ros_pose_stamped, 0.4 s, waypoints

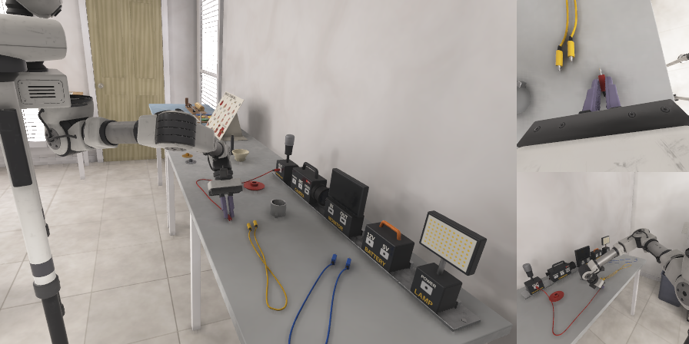R 655 -199 16, -13 -54 -83, -97 25 -1, 11. Base. Camera 142 -1022 540, 57 74 -35, 81 -59 7
pose: {position: {x: 0.6547, y: -0.1995, z: 0.0156}, orientation: {x: 0.584, y: -0.759, z: 0.180, w: 0.225}}
gripper: {position: 0.0108}
base: {forward: 0.0000, left: 0.0000, turn_left: 0.000}

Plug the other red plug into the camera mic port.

pose: {position: {x: 0.6682, y: -0.1971, z: 0.0664}, orientation: {x: 0.635, y: -0.716, z: 0.195, w: 0.212}}
gripper: {position: 0.0001}
